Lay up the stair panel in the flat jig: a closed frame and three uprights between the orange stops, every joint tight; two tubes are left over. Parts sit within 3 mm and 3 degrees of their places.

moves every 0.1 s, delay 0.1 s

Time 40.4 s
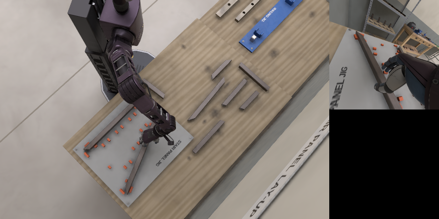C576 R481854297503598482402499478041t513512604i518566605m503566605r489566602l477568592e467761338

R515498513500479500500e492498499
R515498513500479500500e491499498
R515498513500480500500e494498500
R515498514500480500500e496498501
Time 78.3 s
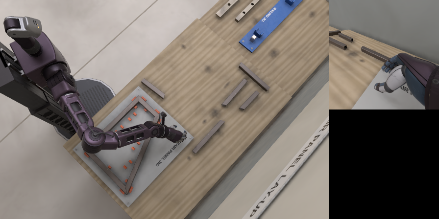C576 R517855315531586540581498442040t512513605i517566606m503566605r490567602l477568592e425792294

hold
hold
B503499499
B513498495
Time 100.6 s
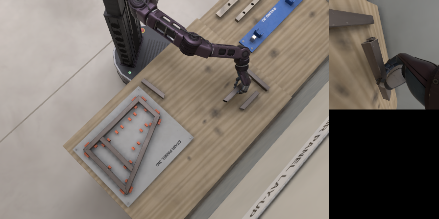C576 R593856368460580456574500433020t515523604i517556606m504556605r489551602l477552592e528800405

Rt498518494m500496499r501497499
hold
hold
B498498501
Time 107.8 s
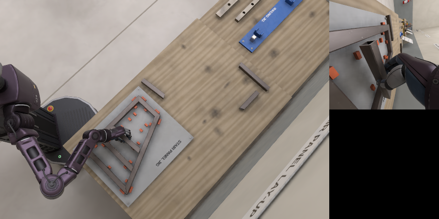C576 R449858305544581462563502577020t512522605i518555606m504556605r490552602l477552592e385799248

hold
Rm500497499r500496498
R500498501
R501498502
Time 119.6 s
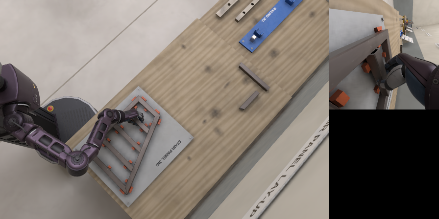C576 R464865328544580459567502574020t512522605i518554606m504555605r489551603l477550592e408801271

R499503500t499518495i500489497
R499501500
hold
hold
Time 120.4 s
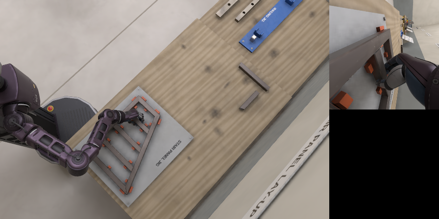C576 R464867328544580459567501574021t513522605i518555606m504555605r489551603l477550592e408802271

Rt499493499i500509499m500508499r500512500l500511500
R499499501t499492499i500510499m500508500l499514500
Rt500495499i500506499r500509500l500512500
Rt500498500i499502500r500505499l500508500
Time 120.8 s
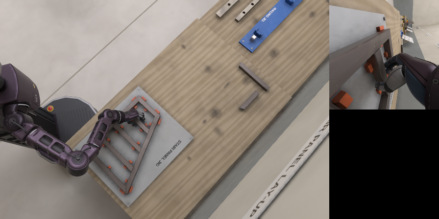C576 R464867327544580459567501574037t512514604i518565605m504563605r489562603l477562592e408802271

R499498501
R499493501
R499484501t500495500i500505500m500506500r500506500l500506500
R497470500t500483500i500517500m500518500r501516500l500515497
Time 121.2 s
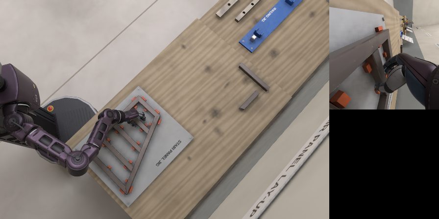C576 R464865328544580459567501574039t513513604i517565605m504565605r489565602l477567592e408801271

R494457500t500480500m500520500r500519500l500516495
R484453499r500515500
R472455498i500507500l500505497
R461461497r500503500l499504498
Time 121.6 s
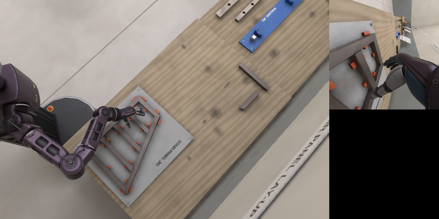C576 R460849327545580459567501575077t513493604i518582605m504585605r489584602l478582589e405795267

R456467496e484486485
R453473495e484486487
R454478495e484483487
R464484496e488485492
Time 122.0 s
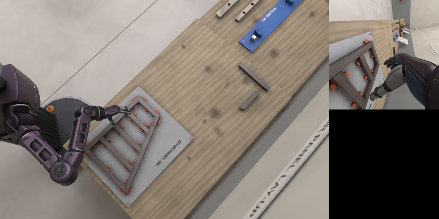C576 R443837325545579459566501575080t513493604i518586605m504586605r489586602l477584588e399789261

R475490498e492488495
R488496500
hold
R499500501
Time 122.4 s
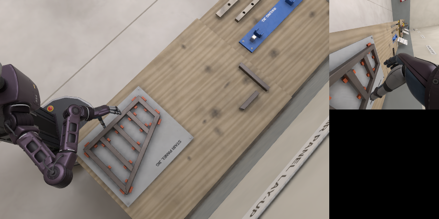C576 R434833324545579459567501575080t513493604i518586605m504586605r489586602l477584588e395784259

hold
hold
hold
hold
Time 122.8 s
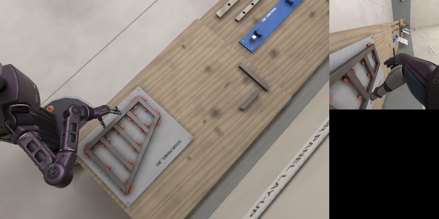C576 R434833324544580459567501574080t513493604i518586605m504586605r489586602l477584588e395784259

hold
hold
hold
hold
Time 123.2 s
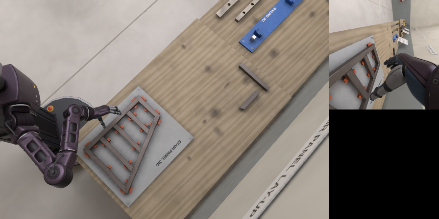C576 R434833324544580459567501574080t513493604i518586605m504586605r489586602l477584588e395784259

done
